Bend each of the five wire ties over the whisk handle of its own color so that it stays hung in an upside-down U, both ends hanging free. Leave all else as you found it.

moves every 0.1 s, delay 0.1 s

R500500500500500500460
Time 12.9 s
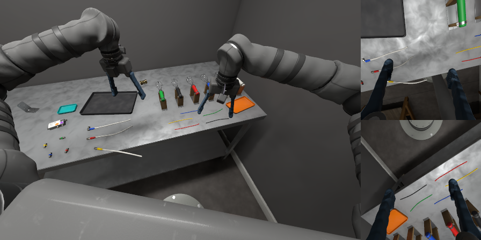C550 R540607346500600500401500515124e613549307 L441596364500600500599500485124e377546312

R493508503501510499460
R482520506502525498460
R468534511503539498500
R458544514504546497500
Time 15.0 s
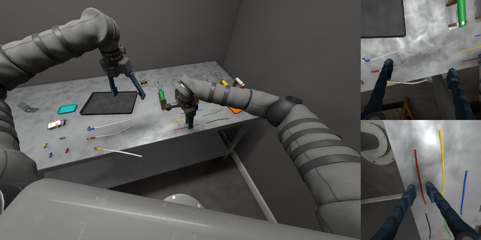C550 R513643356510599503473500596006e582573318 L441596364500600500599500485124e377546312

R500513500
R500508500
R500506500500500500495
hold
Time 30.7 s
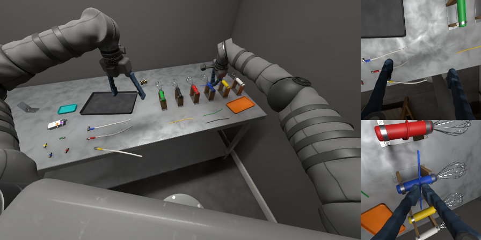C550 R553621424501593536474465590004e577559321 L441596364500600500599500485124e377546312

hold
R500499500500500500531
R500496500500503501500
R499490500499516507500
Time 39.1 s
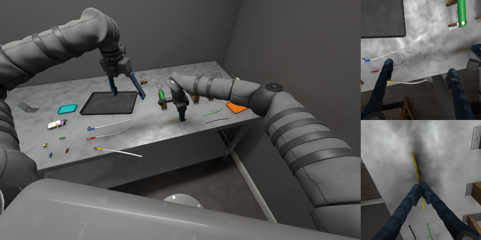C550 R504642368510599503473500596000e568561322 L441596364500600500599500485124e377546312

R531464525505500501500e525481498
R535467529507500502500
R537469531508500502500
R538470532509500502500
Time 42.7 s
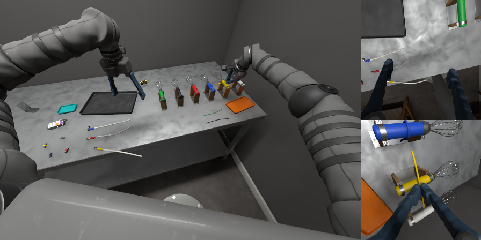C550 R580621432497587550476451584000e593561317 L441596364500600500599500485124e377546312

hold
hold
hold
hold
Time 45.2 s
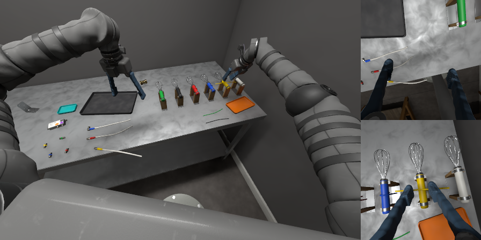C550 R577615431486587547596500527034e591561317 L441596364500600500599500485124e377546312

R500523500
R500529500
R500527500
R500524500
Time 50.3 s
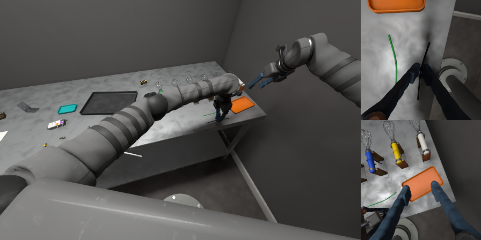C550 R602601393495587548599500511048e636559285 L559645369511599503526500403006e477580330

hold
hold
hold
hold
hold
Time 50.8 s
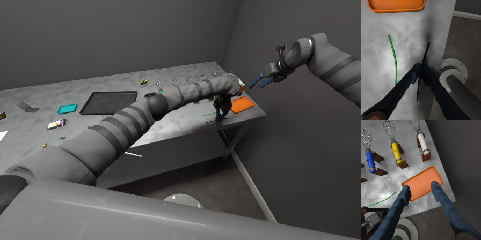C550 R602601393495587548599500511048e636559285 L559645369510599503526500403000e477580330

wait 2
L498491501
L495477503
L486464510
L477460517
L468463523
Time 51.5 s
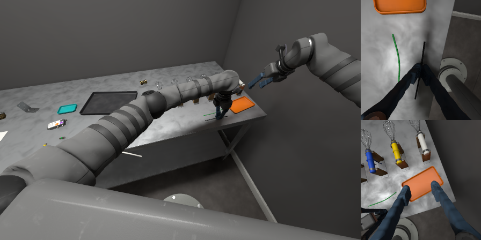C550 R602601393495587548599500511048e636559285 L556638371511599503526500403000e473576333

R500500500 L464467525
L461468527500499500500
L461470528
L460470529
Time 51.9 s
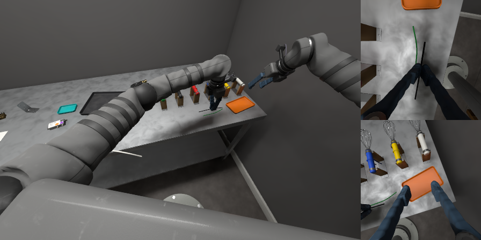C550 R602602393495587548599500511048e636559285 L545627379511599503526500403000e464571337

L460471528
L458474529
L457478530
L456483531
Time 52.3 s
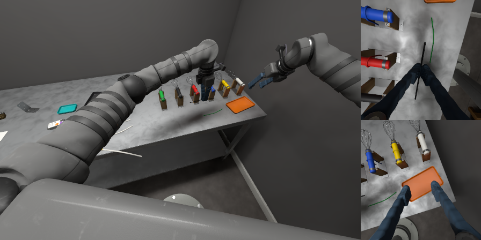C550 R602601393495587548599500511048e636559285 L531618388511599503526500404000e455566339

L455487532500499501500
L454493532
L454496533
L453500533
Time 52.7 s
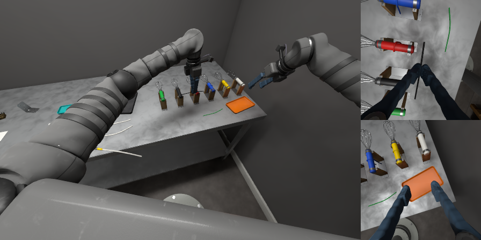C550 R602601393495587548599500511048e636559285 L517614398510599503527500404000e449564340

L456503531
L464509525
L474514518
L485513511
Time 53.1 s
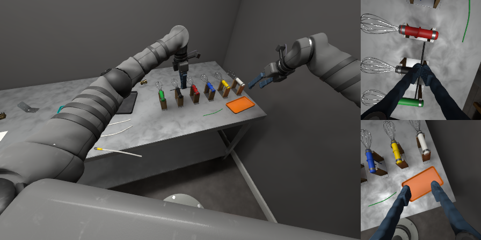C550 R602601393495587548599500511048e636559285 L503616408510599503527500404000e446564340

hold
hold
hold
hold
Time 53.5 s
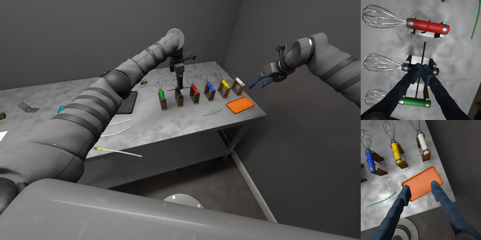C550 R602601393495587548599500511048e636559285 L501618410510599503527500404000e446565340

L500506499
L500511499
L500513499
L500510500
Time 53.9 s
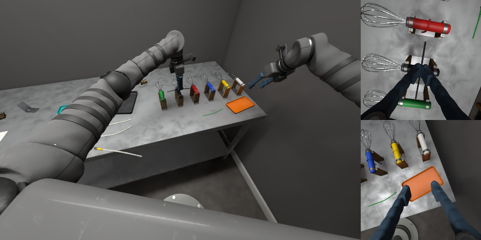C550 R602601393495587548599500511048e636559285 L501621409510599503527500404000e445566340

L500506500
L500503500500499500510
L500501500500499500507
hold
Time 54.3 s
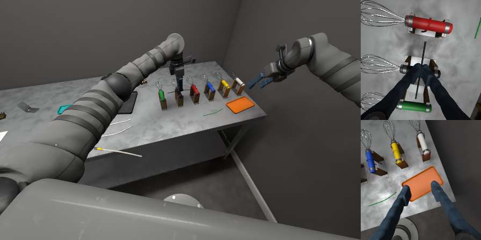C550 R602601393495587548599500511048e636559285 L501622409510599503528500404000e445567340

hold
hold
hold
hold
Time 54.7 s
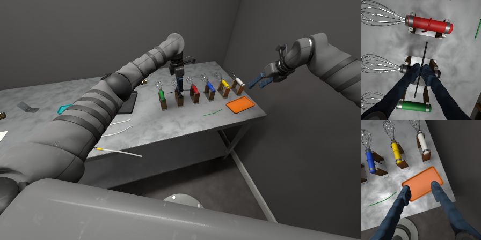C550 R602601393495587548599500511048e636559285 L501622409510599503528500404004e445567340

hold
hold
hold
hold
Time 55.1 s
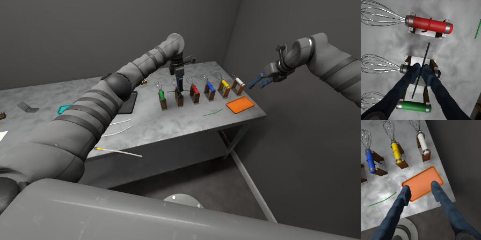C550 R602601393495587548599500511048e636559285 L501622409510599503528500404004e445567340

L500498500500500500531
L500496500499498500500
L499492500499483500500
L498490500498465501500
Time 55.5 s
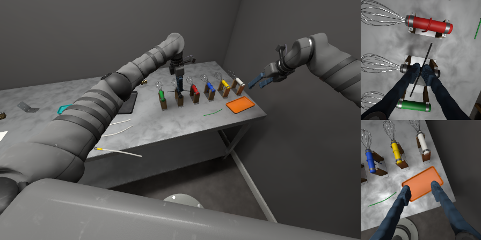C550 R602602393495587548599500511048e636559285 L500621409510599503532500405025e446567340

L497491500497447502500
L496494499496436502500
L496496499495429502500
L495498499495427503500
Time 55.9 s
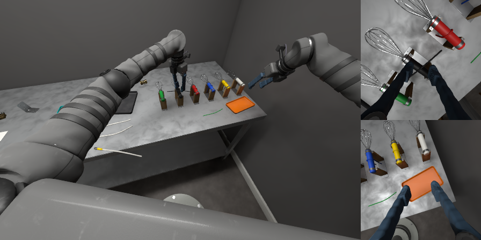C550 R602602393495587548599500511048e636559285 L499619409505600504583498444035e446563340

L495497499495426503500
L496498498495430503500
L497498499497449502500
L498499499498471501500
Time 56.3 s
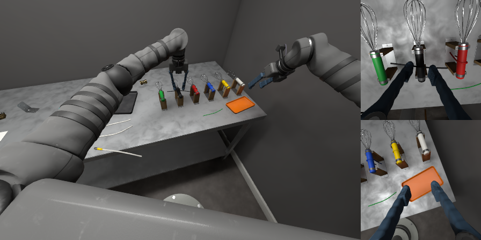C550 R602602393495587548599500511048e636559285 L498618409500600501598500517035e449560340

hold
L500500500
L501500500500499500500
hold
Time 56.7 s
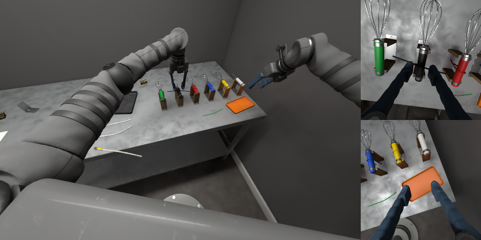C550 R602601393495587548599500511048e636559285 L498618409500600500596500528035e450559340

hold
hold
L500503500500511500500
L500506500500521500500
L500511500500520500500
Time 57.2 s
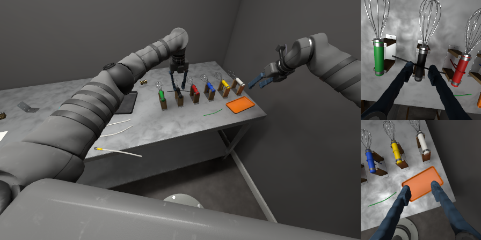C550 R602601393495587548599500511048e636559285 L498618409500600500597500522035e450560340

L500513500
L500511500500500500500
L500508500500491500500
L500506500500485500500
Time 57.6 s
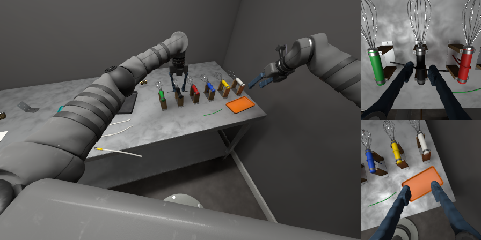C550 R602601393495587548599500511048e636559285 L498622409500600500599500511035e450562340

L500508500500483500500
L500511500500487500500
L499514500e499503500
L499518500
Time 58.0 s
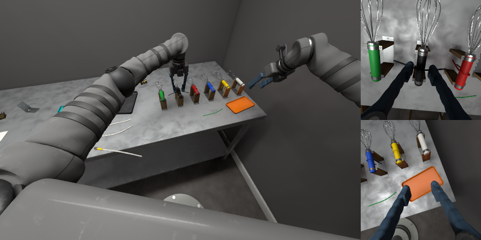C550 R602601393495587548599500511048e636559285 L498623409500600500597500526034e450562340

L498521500500499500490
L499524500
L499525500
L499522499
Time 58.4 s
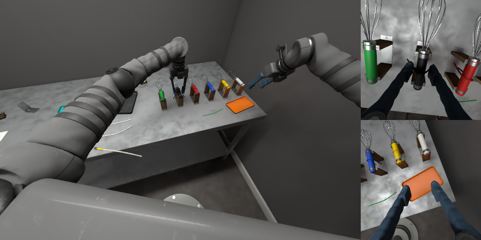C550 R602601393495587548599500511048e636559285 L498628409500600501596500527034e450564340

L499517499
L499512500
hold
L500503500
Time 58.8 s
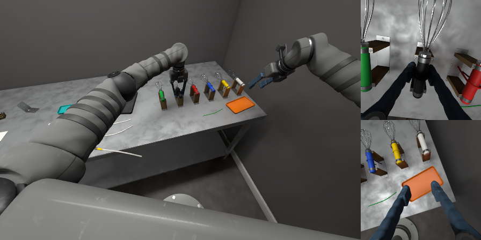C550 R602601393495587548599500511048e636559285 L498632409500600500596500527025e450566340

hold
hold
hold
L500500500500500500523
L500499500
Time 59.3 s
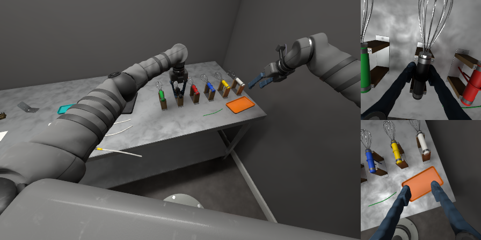C550 R602601393495587548599500511048e636559285 L498633409500600500596500527025e450566340

L500498500
L500494500
L500480500
L502464499
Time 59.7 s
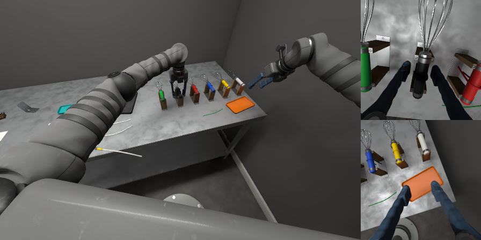C550 R602602393495587548599500511048e636559285 L498631409500600500596500527048e450566340

L510452496500506500500
L523450490501513500500
L543463480501525499500
L562479472502535499476
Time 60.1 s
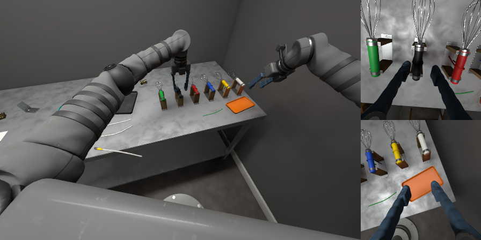C550 R602601393495587548599500511048e636559285 L504616406501600501599499515048e451559340

L575493466503542499500
L580503463503546499500
L579516464503547498500
L575529466503547498500
